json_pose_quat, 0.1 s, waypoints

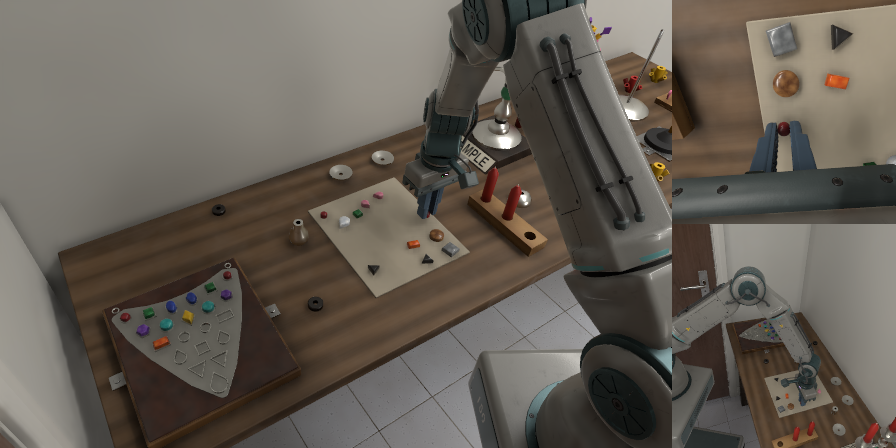R 164 -504 38, 1 0 -100, 88 47 1, 13. Base. Camera 381 229 746, -4 -70 -71, -100 3 2
{"arm": {"position": [0.164, -0.504, 0.038], "rotation": [0.006, 0.514, 0.858, 0.003], "gripper": 0.013}, "base": [0.000, 0.000, 0.000]}

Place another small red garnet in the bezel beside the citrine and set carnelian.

{"arm": {"position": [0.187, -0.489, 0.059], "rotation": [0.003, 0.513, 0.858, 0.005], "gripper": 0.000}}
